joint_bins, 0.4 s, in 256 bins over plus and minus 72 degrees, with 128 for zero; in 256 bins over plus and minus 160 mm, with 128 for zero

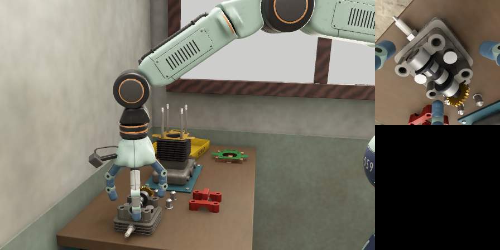R joints -8 68 50 -1 57 90, 649 97 60, -1 -1 -100, 15 -99 0, 109, tips 0 -62 147, 54 31 146, -54 31 146. Torso joints 299. Base. Camera 520 792 411, 2 -97 -25, -100 -3 1

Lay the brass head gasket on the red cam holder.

129 110 153 127 114 126 146 128 138 128 117 122 128 139 121 128 128 128 128 128
